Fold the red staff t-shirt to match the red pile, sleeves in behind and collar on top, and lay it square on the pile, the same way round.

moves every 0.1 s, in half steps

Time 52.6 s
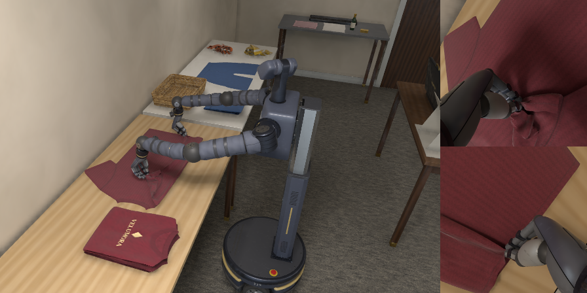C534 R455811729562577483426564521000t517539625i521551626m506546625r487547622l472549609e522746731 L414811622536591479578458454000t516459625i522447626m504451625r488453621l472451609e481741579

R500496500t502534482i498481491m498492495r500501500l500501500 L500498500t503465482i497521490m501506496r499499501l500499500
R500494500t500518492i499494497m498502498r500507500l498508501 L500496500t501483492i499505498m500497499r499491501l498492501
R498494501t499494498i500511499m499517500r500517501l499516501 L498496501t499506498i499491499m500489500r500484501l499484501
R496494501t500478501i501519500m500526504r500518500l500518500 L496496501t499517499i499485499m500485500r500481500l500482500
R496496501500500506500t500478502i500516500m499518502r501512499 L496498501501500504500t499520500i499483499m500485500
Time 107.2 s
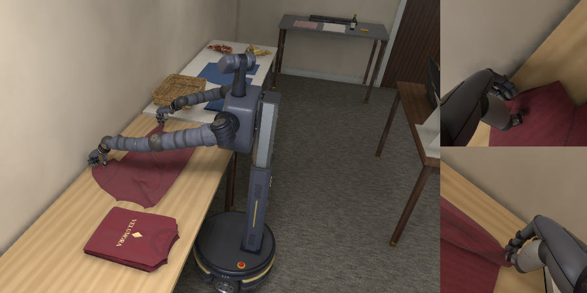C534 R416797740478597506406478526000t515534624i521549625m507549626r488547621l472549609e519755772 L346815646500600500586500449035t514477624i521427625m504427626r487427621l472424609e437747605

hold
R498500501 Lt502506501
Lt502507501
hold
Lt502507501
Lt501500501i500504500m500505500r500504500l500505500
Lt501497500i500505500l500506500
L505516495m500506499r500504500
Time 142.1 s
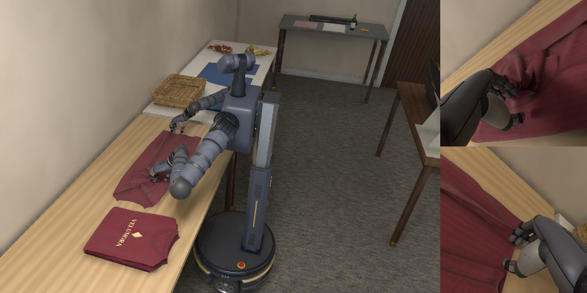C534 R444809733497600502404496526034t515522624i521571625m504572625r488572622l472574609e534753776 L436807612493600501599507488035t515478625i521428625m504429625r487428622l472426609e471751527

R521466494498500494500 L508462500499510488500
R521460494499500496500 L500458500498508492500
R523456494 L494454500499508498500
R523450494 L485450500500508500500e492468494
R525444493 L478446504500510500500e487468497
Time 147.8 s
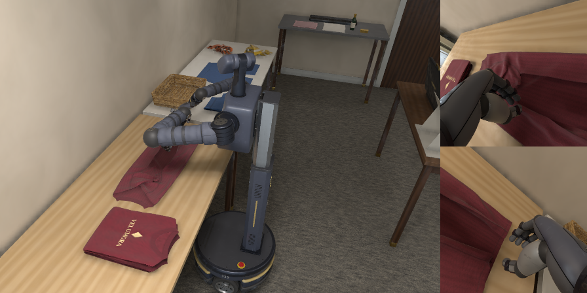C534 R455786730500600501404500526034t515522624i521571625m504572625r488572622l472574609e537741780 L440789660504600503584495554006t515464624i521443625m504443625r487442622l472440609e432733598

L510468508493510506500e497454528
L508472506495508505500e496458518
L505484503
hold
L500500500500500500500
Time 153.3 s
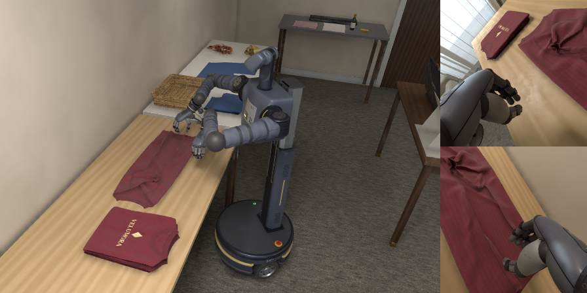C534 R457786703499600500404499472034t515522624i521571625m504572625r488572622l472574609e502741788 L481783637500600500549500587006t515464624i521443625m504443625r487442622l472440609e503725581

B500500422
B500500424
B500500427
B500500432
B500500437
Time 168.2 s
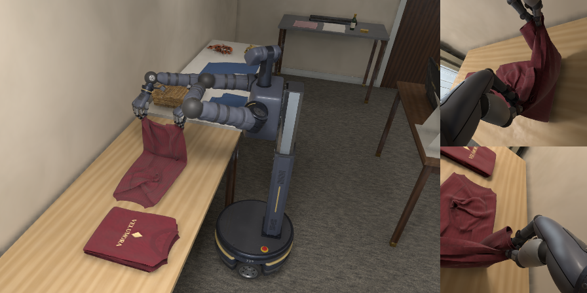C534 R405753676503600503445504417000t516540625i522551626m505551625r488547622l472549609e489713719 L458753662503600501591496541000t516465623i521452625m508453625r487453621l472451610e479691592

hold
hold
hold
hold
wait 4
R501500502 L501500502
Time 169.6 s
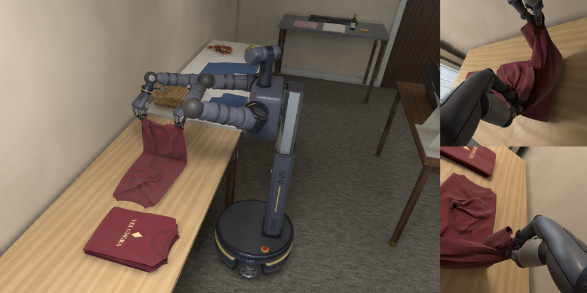C534 R405753675503600503445504416000t516540625i522551626m505551625r488547622l472549609e489714719 L458753661503600501591496542000t516465623i521452625m508453625r487453621l472451610e480691592

R501500512500502500500 L501498510500502500500 B500500508
R501500518 L499498513500502500500 B500500509
R501498520498504501500 L500500515500504500500 B500500510
R500500523 L500500515 B500500512
R500500525500504500500 L498500517500504500500 B500500513
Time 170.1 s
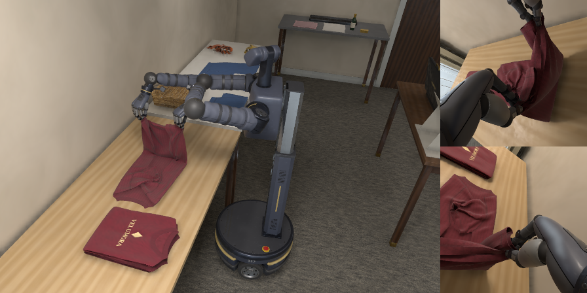C534 R405753674502600503446504416000t516540625i522551626m505551625r488547622l472549609e486718725 L458753660503600501590496543000t516465623i521452625m508453625r487453621l472451610e482690591

R501498527500504500500 L499500519500504500500 B500500514
R502500531500506500500 L499498521500506500500 B500500515
R503500534500506500500 L498498523500506500500 B500500516
R502500537500506500500 L499500525500506500500 B500500516
R500500539499506498500 L497500528500506500500 B500500517
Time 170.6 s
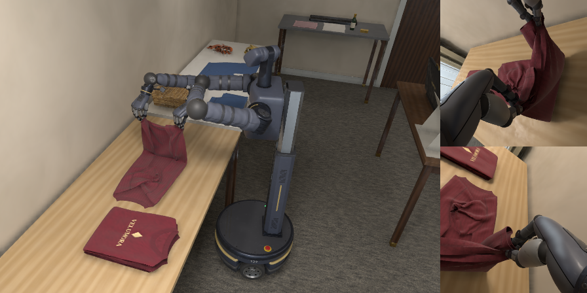C534 R405753672502600503447504415000t516540625i522551626m505551625r488547622l472549609e482721730 L458753659504600501590496544000t516465623i521452625m508453625r487453621l472451610e485691590

R501500541499506498500 L497500528500506500500 B500500519
R501498541500506500500 L497500528502508499500 B500500520
R501498543500508500500 L498498530502508499500 B500500520
R502500547500508500500 L499498534500508500500e493492529 B500500520
R503500549500508500500 L499500535500508500500 B500500521
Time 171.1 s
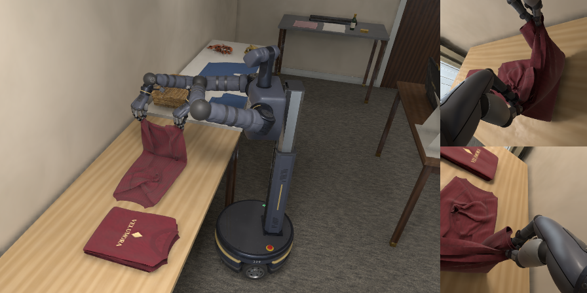C534 R405753671503600503447504415000t516540625i522551626m505551625r488547622l472549609e478724734 L458753658504600502590496544000t516465623i521452625m508453625r487453621l472451610e489690590

R502500551500508500500e505502548 L497500536501508502500 B500500522
R502500551502508499500 L497500534501508502500 B500500523
R502498551500508500500 L497500536500508500500 B500500523
R500500554500510500500 L498500538500510500500 B500500524
R501500558500510500500 L496500538500510500500 B500500524
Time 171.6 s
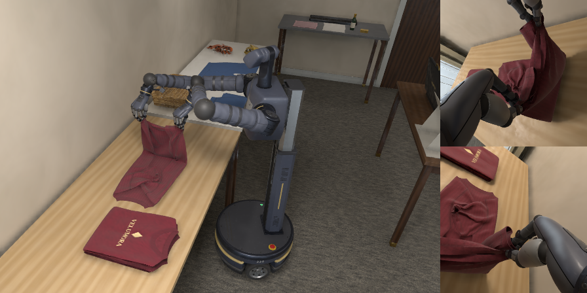C534 R405753670502600503448504415000t516540625i522551626m505551625r488547622l472549609e474726738 L458753658503600501589496545000t516465623i521452625m508453625r487453621l472451610e493690590

R501500558499510498500 L496498540500510500500 B500500524
R501498558499510498500 L496498540500508500500 B500500524
R501498558500508500500 L496500540500510500500 B500500524
R502500560500510500500 L496500540500510500500 B500500524
R502500560500510500500 L496500540502510499500e494496531 B500500524
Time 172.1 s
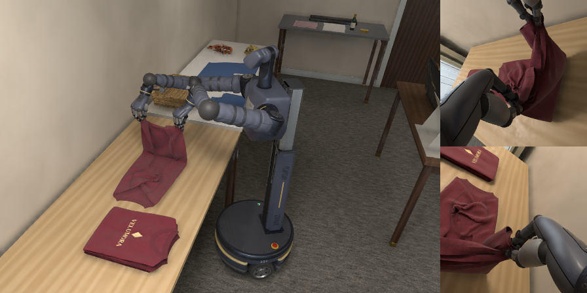C534 R405753670503600503448504415000t516540625i522551626m505551625r488547622l472549609e470729741 L458753658504600501589496545000t516465623i521452625m508453625r487453621l472451610e498691591

R501500558502510499500 L496500540502510499500 B500500524
R501500558502510499500e513496548 L498498540500510500500 B500500524
R501498558500508500500e516498552 L498498540501510502500 B500500524
R501498558500508500500 L496500540501508502500 B500500524
R501500558500510500500 L496500540500508500500 B500500523
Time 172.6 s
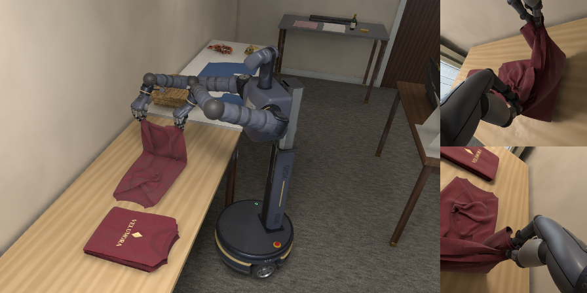C534 R405753671503600503448504415000t516540625i522551626m505551625r488547622l472549609e467729744 L458753658503600502589496545000t516465623i521452625m508453625r487453621l472451610e503691592

R501500558500510500500 L496500540500510500500 B500500522
R501500558500510500500 L496500540500510500500 B500500522
R503500555500508500500 L498498538500510500500 B500500522
R502500551499508498500 L497498536500510500500 B500500521
R502498551499510498500 L497500534500508500500 B500500520
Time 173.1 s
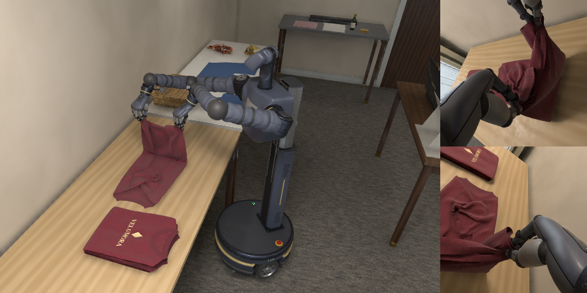C534 R405753671503600503447504415000t516540625i522551626m505551625r488547622l472549609e465731747 L458753658504600501590496544000t516465623i521452625m508453625r487453621l472451610e507692593

R502498551502508499500 L497500536500508500500 B500500519
R501500549502508499500 L497500536501508502500 B500500519
R502500547500508500500 L499500534501508502500 B500500518
R502500545500508500500 L498498530500508500500e496496524 B500500517
R501498543500506500500 L498498530500506500500 B500500516
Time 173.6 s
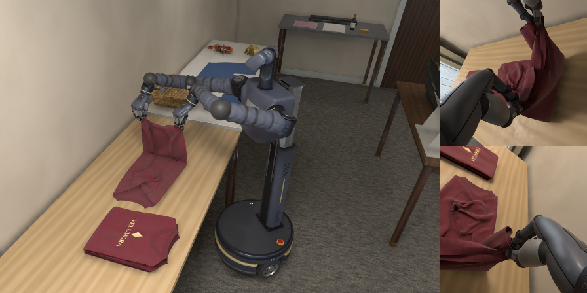C534 R405753673503600503447504416000t516540625i522551626m505551625r488547622l472549609e464731749 L458753659503600501590497543000t516465623i521452625m508453625r487453621l472451610e511692595

R501500541500506500500 L500500529500506500500 B500500515
R502500539500506500500 L497500528502506499500 B500500513
R502498537500506500500 L499500525502506499500 B500500512
R501498533500506500500 L500500523500506500500 B500500512
R502500529500506500500e513494525 L499498519500506500500 B500500511
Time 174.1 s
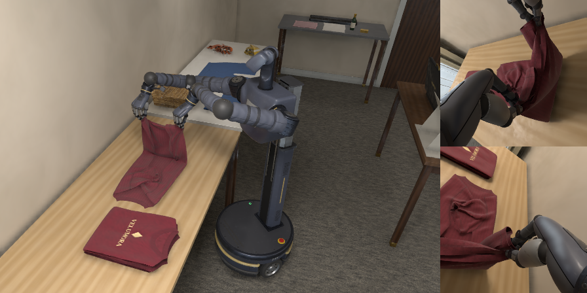C534 R405753674503600503446504416000t516540625i522551626m505551625r488547622l472549609e463731751 L458753661504600502590496543000t516465623i521452625m508453625r487453621l472451610e513693597

R501500527500504500500e510490522 L498498517500504500500 B500500509
R500498525500504500500 L498500517500504500500 B500500508
R502500522500504500500 L498500517500504500500 B500500507
R501500520500504500500 L500500515500504500500 B500500506
R501498518 L501500512 B500500504
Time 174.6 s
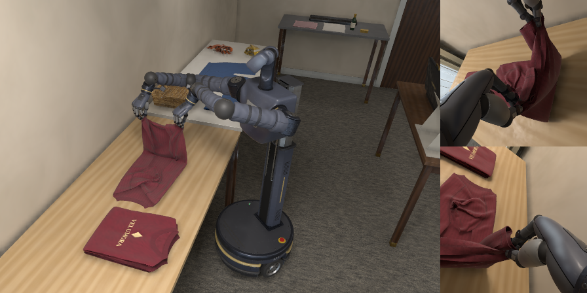C534 R405753676503600503445504416000t516540625i522551626m505551625r488547622l472549609e464729753 L458753662504600501591496542000t516465623i521452625m508453625r487453621l472451610e515694599

R502498514500502500500 L500500508500502500500 B500500503
R501500510 L500500508
R500500508500502500500 L500500506500502500500
R500500506 L501500504
R501498504 L501498502
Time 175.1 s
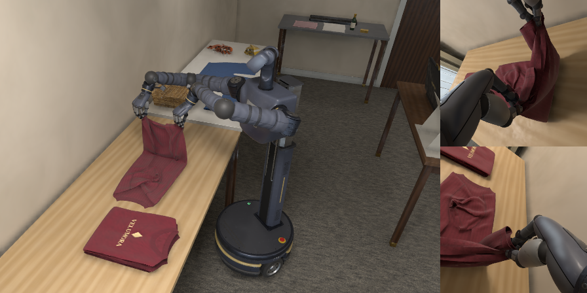C534 R405753678503600503444504417000t516540625i522551626m505551625r488547622l472549609e465729755 L458753663504600501591496541000t516465623i521452625m508453625r487453621l472451610e515694600

L501498502
hold
R500500500
hold
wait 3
R497492466502496499500 L498494471500496500500e500518475
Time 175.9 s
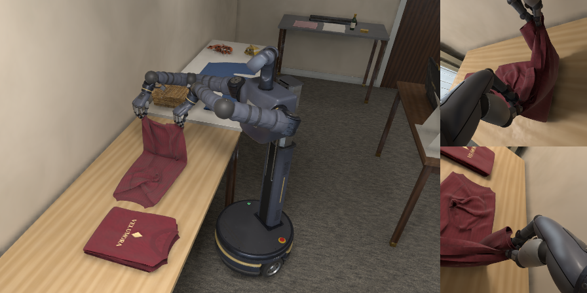C534 R405753678503600503444504417000t516540625i522551626m505551625r488547622l472549609e465729755 L458753663504600501591496541000t516465623i521452625m508453625r487453621l472451610e515694600

R492486434502492499500 L496488445502490499500e504522453
R488488426504492499500 L490492434503490497500
R487492437506494498500 L488496439503492495500
R486496448504496499500 L486496450501494496500
R487498454504496499500 L488496456501494496500
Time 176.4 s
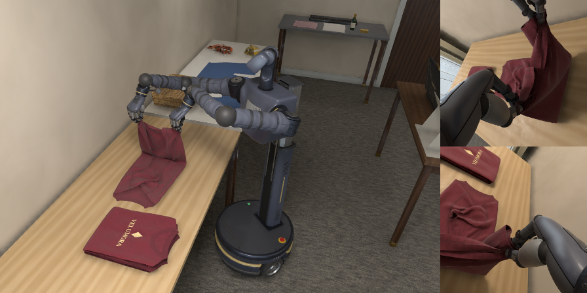C534 R402751661504600506450508414000t516540625i522551626m505551625r488547622l472549609e457728738 L455751648506600504588493548000t516465623i521452625m508453625r487453621l472451610e517697589

R487498452504496499500 L487498452501494496500
R486500448504496499500 L485502446503494495500
R485504446504496499500 L485504446503492497500
R489504451504496499500 L487504452501494498500
R495502472 L493502473
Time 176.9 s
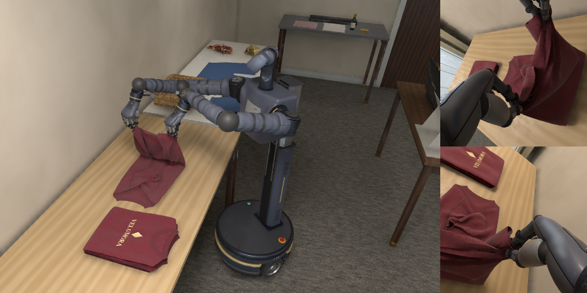C534 R398751648506599511453512412000t516540625i522551626m505551625r488547622l472549609e453726722 L451751634510599506584489553000t516465623i521452625m508453625r487453621l472451610e519700581

R498500494 L500500494499498498500
hold
L501498504500500500500
hold
hold
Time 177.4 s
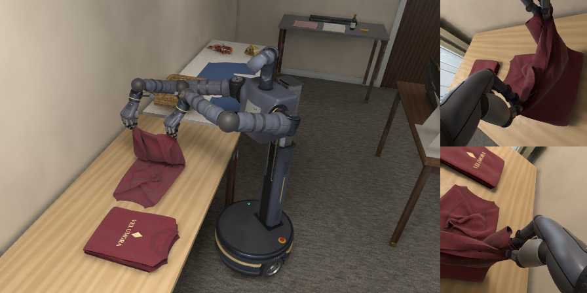C534 R398751647505599511453512412000t516540625i522551626m505551625r488547622l472549609e453726721 L451751634510599506584488553000t516465623i521452625m508453625r487453621l472451610e519700581

R499500498 L499500498
hold
R500500500 L500500500
hold
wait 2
R503500503 L502498501
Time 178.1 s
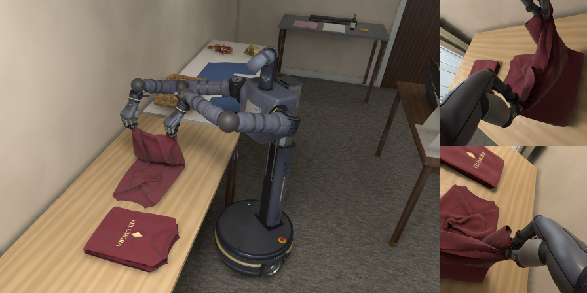C534 R398751647505599511453512412000t516540625i522551626m505551625r488547622l472549609e453726721 L451752633510599506584488553000t516465623i521452625m508453625r487453621l472451610e519700581

R505500505 L505498505 B502500501
R508500506 L508498506 B504500503
R508500506 L508500506 B506500504
R508500508 L508502508 B507500504
R512498513499502498500 L511500511500502500500 B508500504
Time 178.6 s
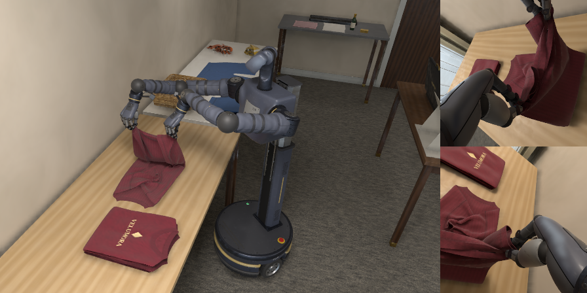C534 R398752646505599511454512412000t516540625i522551626m505551625r488547622l472549609e451727721 L451751633510599506583488554000t516465623i521452625m508453625r487453621l472451610e518700579

R516498521 L513498517e501490504 B509500505
R516498522500502500500 L516498521500502500500 B510500506
R517500524 L518500522 B511500506
R519500526500502500500 L518500520500502500500 B512500507
R520500528500504500500 L518500522500504500500 B513500508
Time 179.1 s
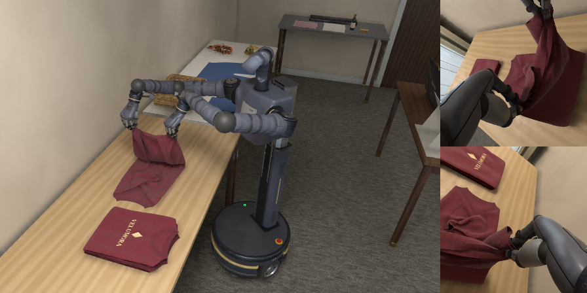C534 R398751645505599510454511412000t516540625i522551626m505551625r488547622l472549609e446728724 L451751632510599506583488554000t516465623i521452625m508453625r487453621l472451610e515698576

R520500530 L521500525 B514500508
R523500533502502499500 L522500527500502500500 B514500508
R525498537499504498500 L520500530500504500500 B515500508
R525500537499504498500e515494548 L523500531 B515500509
R525500537e514490546 L523498531501504498500 B516500509
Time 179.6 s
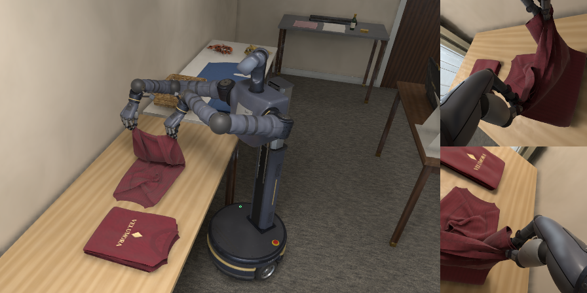C534 R398752645506599510454512412000t516540625i522551626m505551625r488547622l472549609e441729727 L452752632510599506583489554000t516465623i521452625m508453625r487453621l472451610e510698573

R525498537500502500500e515498541 L523498531 B516500509
R525500537500504500500 L525500532500504500500 B517500509
R525500539500504500500 L525500532 B517500510
R525498539500504500500 L523500531500504500500e496490516 B516500510
R525498539502504499500 L523500533500504500500 B516500509
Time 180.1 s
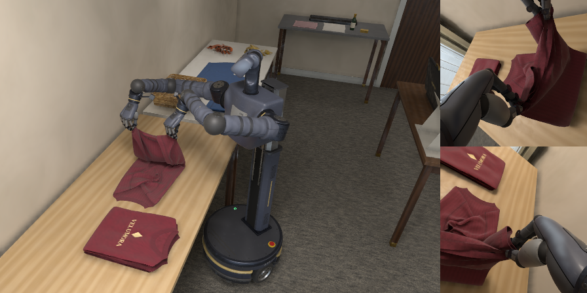C534 R398752645505599510454511412000t516540625i522551626m505551625r488547622l472549609e436728730 L451752632510599507583488554000t516465623i521452625m508453625r487453621l472451610e504696570

R526498541 L523498533500504500500 B516500508
R525500539499504498500 L521498532500504500500 B515500509
R523500537 L520500530500504500500 B515500509
R522500535500504500500 L522500529 B514500508
R522498534 L520500528500504500500 B513500507
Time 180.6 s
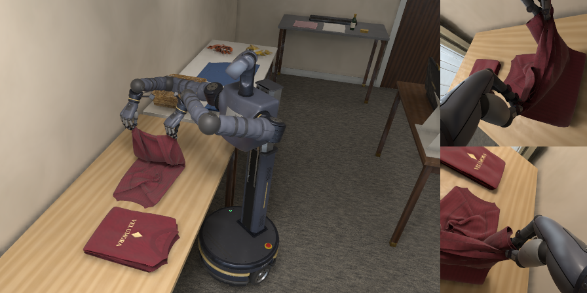C534 R398752645506599510454512412000t516540625i522551626m505551625r488547622l472549609e433726732 L451751632510599507583488554000t516465623i521452625m508453625r487453621l472451610e498695568

R522498534500502500500 L518500528 B513500507
R519500532500504500500 L517498524500502500500 B512500507
R516500527 L516500522500504500500 B511500506
R515498525502502499500 L514500521 B510500505
R513498524501502498500 L513498519500502500500 B509500505
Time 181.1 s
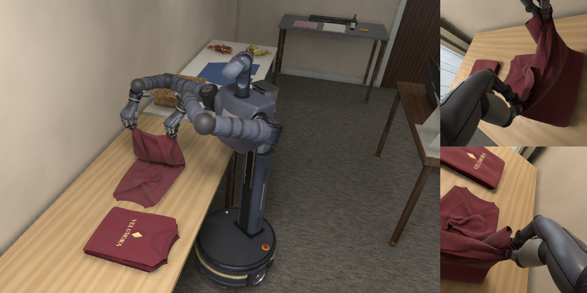C534 R398751646505599511454512412000t516540625i522551626m505551625r488547622l472549609e432722734 L451752633510599506584488554000t516465623i521452625m508453625r487453621l472451610e494695567

R512500520499502498500 L511498516 B507500504
R509500518500502500500 L510500514499502498500 B506500503
R509500516 L508500512 B505500502
R507498511500502500500 L505500509500502500500 B503500502
R504498507
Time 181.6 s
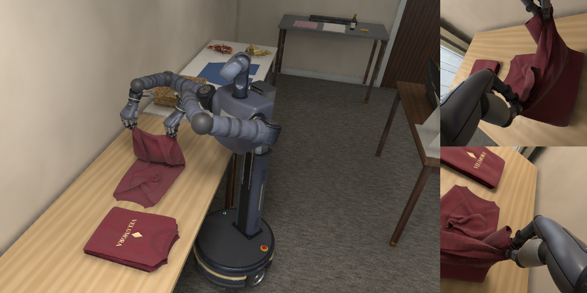C534 R398752647506599511453512412000t516540625i522551626m505551625r488547622l472549609e433720736 L451752633510599506584488553000t516465623i521452625m508453625r487453621l472451610e491695567

L503498503
R501500504
R501500504 L501500502
hold
hold
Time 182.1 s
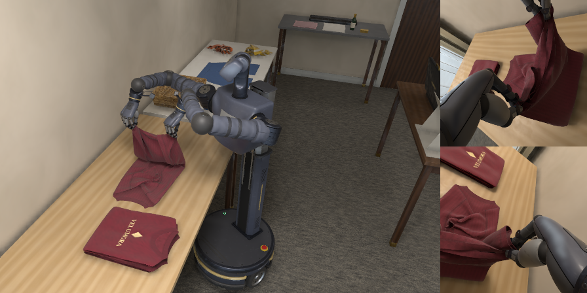C534 R398752648506599511453512413000t516540625i522551626m505551625r488547622l472549609e433719736 L451752634510599506584488553000t516465623i521452625m508453625r487453621l472451610e491695567

hold
hold
hold
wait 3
R498502486502498499500 L496502486502498499500e506490492
R494506471 L492506471501494498500e511488480
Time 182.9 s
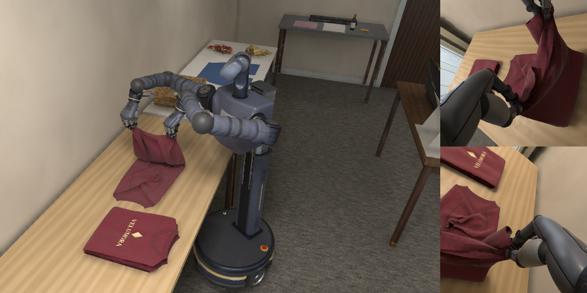C534 R398752646506599511454513412000t516540625i522551626m505551625r488547622l472549609e432720735 L451752632511599507583488554000t516465623i521452625m508453625r487453621l472451610e492694566

R490510461504496499500 L487508460503492497500
R488512458506496498500 L486512456503492495500
R488514456506496498500 L486516456503492495500
R489516453505496496500 L486516454503492495500
R489520451505494496500 L485518452505490495500
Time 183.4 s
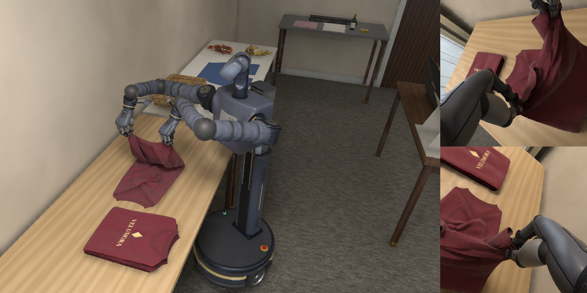C534 R395756634508598517458518411000t516540625i522551626m505551625r488547622l472549609e423726722 L447756620514598511578482560000t516464623i521452625m508453625r487453621l472451610e495697558

R488522449506494498500 L483522451505488496500
R488526449506494498500 L483526451503488497500
R487528452506494498500 L483528451505490495500
R487530454506494498500 L483530453505490495500
R489534453506494498500 L484534455505488495500
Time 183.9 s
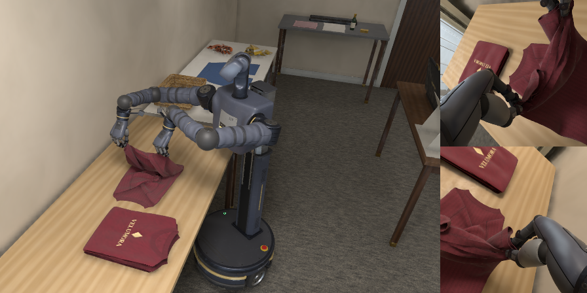C534 R391764620509597523464525410000t516540625i522552626m505551625r488547622l472549609e416732706 L442764607517597517570476567000t516464623i521452625m508453625r487453621l472451610e498703550

R490540455506494498500 L484540455505488495500e506540478
R490546457508494498500 L482546457505488495500e507540479
R493552458508494498500 L483550459505490496500e505534486
R493554460506492498500 L483552461505490496500e507534486
R494554462506492498500 L486554462505488495500e504534491
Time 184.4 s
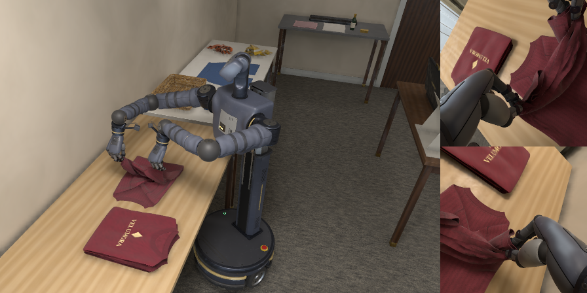C534 R389777609510595530470532410000t516540625i522552626m505551625r488547622l472549609e414737692 L437777595520595524561468573000t516464623i521452625m508453625r487453621l472451610e499713545

R494554464506494498500 L486554464505488495500e506536490
R493554467506494498500 L489554468505490496500e506532490
R492552469506494498500 L492554469505492496500
R493550473506494498500 L493550473505492496500
R494550477506494500500 L495550474505490496500
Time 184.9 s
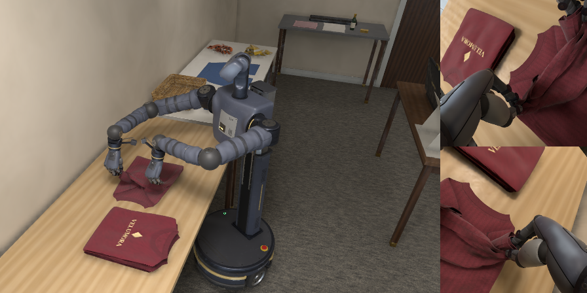C534 R387792601510593537477538410000t516540625i522552626m505551625r488547622l472549609e414743680 L435792587522592531552462576000t516464623i521452625m508453625r487453621l472451610e501723543

R494548479506494500500 L498548476503492497500
R493544481504496499500 L498544478504492499500
R491540482502496499500 L500538477504492499500
R489536482502494499500e504502468 L504536478502492499500
R488530485502494499500 L505530480502494499500
